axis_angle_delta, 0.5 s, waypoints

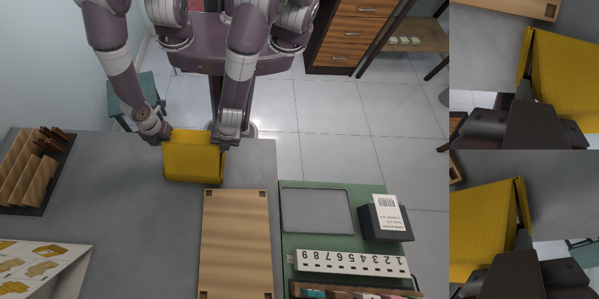R 357 -214 102, -2 14 -99, -1 -99 -14, 0. L 359 -10 103, -3 -13 -99, 1 -99 13, 0. Base. Camera 713 34 799, -45 -4 -89, -7 100 -1

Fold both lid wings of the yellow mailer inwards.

right position: -0.5 -2.0 2.5; rotation: -0.75 -0.53 0.39 5.9
left position: -0.7 0.2 -1.4; rotation: 0.11 -0.99 0.00 5.5
base: 0.0 0.0 0.0
